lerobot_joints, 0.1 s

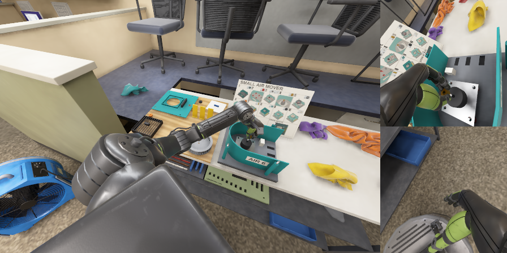R joints -31 14 0 63 84 -17 1, 141 -260 500, 16 70 -69, 54 -65 -53, 96, tips 15 -12 123, 21 106 124, 4 106 125, -13 107 122, -28 104 102. L joints 38 23 -25 85 35 -74 1, 595 190 889, 1 0 -100, -93 36 -1, 9, tips 15 -35 125, 24 -56 125, 6 -62 126, -10 -42 56, -22 -42 51. Torso joints 454. Base. Head 50 47. Camera 72 61 1424, 44 53 -73, 77 -64 0
{"right_j1.pos": -31.1, "right_j2.pos": 13.8, "right_j3.pos": 0.5, "right_j4.pos": 63.2, "right_j5.pos": 84.3, "right_j6.pos": -17.2, "right_j7.pos": 0.8, "right_grip.pos": 100, "right_thumb_x.pos": 15.0, "right_thumb_y.pos": -12.1, "right_thumb_z.pos": 123.0, "right_index_x.pos": 21.1, "right_index_y.pos": 105.7, "right_index_z.pos": 124.2, "right_middle_x.pos": 4.0, "right_middle_y.pos": 106.4, "right_middle_z.pos": 125.3, "right_ring_x.pos": -12.5, "right_ring_y.pos": 106.8, "right_ring_z.pos": 121.6, "right_little_x.pos": -28.1, "right_little_y.pos": 104.4, "right_little_z.pos": 102.2, "left_j1.pos": 38.4, "left_j2.pos": 23.2, "left_j3.pos": -25.3, "left_j4.pos": 84.8, "left_j5.pos": 34.6, "left_j6.pos": -73.6, "left_j7.pos": 1.2, "left_grip.pos": 10, "left_thumb_x.pos": 14.9, "left_thumb_y.pos": -34.6, "left_thumb_z.pos": 124.9, "left_index_x.pos": 23.6, "left_index_y.pos": -56.0, "left_index_z.pos": 124.9, "left_middle_x.pos": 6.5, "left_middle_y.pos": -61.7, "left_middle_z.pos": 125.9, "left_ring_x.pos": -9.7, "left_ring_y.pos": -42.2, "left_ring_z.pos": 56.0, "left_little_x.pos": -22.0, "left_little_y.pos": -41.9, "left_little_z.pos": 50.9, "t1.pos": 454.3, "forward.pos": 0.0, "left.pos": 0.0, "turn_left.pos": 0.0, "pan.pos": 50.3, "tilt.pos": 46.6}

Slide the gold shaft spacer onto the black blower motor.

{"right_j1.pos": -31.1, "right_j2.pos": 13.8, "right_j3.pos": 0.5, "right_j4.pos": 63.2, "right_j5.pos": 84.3, "right_j6.pos": -17.2, "right_j7.pos": 0.8, "right_grip.pos": 100, "right_thumb_x.pos": 14.9, "right_thumb_y.pos": -12.0, "right_thumb_z.pos": 123.1, "right_index_x.pos": 21.1, "right_index_y.pos": 105.6, "right_index_z.pos": 124.3, "right_middle_x.pos": 3.9, "right_middle_y.pos": 106.3, "right_middle_z.pos": 125.3, "right_ring_x.pos": -12.6, "right_ring_y.pos": 106.7, "right_ring_z.pos": 121.6, "right_little_x.pos": -28.2, "right_little_y.pos": 104.3, "right_little_z.pos": 102.2, "left_j1.pos": 38.3, "left_j2.pos": 23.3, "left_j3.pos": -25.8, "left_j4.pos": 84.9, "left_j5.pos": 33.5, "left_j6.pos": -73.1, "left_j7.pos": 1.3, "left_grip.pos": 0, "left_thumb_x.pos": 14.6, "left_thumb_y.pos": -47.6, "left_thumb_z.pos": 120.8, "left_index_x.pos": 22.9, "left_index_y.pos": -53.3, "left_index_z.pos": 123.5, "left_middle_x.pos": 6.1, "left_middle_y.pos": -52.5, "left_middle_z.pos": 121.9, "left_ring_x.pos": -9.8, "left_ring_y.pos": -42.4, "left_ring_z.pos": 55.8, "left_little_x.pos": -21.6, "left_little_y.pos": -41.7, "left_little_z.pos": 51.4, "t1.pos": 454.3, "forward.pos": 0.0, "left.pos": 0.2, "turn_left.pos": 0.0, "pan.pos": 50.2, "tilt.pos": 46.6}
